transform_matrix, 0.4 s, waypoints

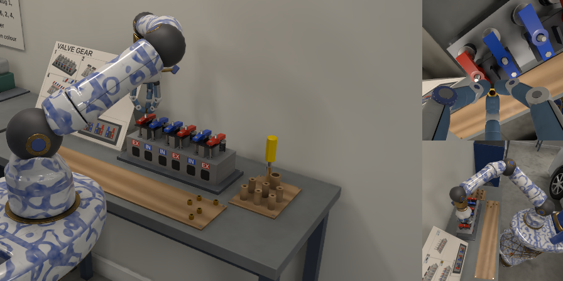R 553 96 168, -1 0 -100, -90 -44 1, 7, tips 0 -12 146, 10 5 146, -10 6 146. Base. Camera -567 -798 737, 78 46 -43, 52 -85 4
matrix: 0.436 -0.900 -0.011 0.553 -0.900 -0.436 0.000 0.096 -0.005 0.010 -1.000 0.168; gripper: 0.007; thumb: 0.000 -0.012 0.146; index: 0.010 0.005 0.146; middle: -0.010 0.006 0.146
base: 0.000 0.000 0.000

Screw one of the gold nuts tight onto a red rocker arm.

matrix: 0.487 -0.873 -0.001 0.568 -0.873 -0.487 -0.003 0.114 0.002 0.002 -1.000 0.162; gripper: 0.000; thumb: 0.000 -0.001 0.141; index: -0.003 -0.002 0.139; middle: 0.002 -0.001 0.138
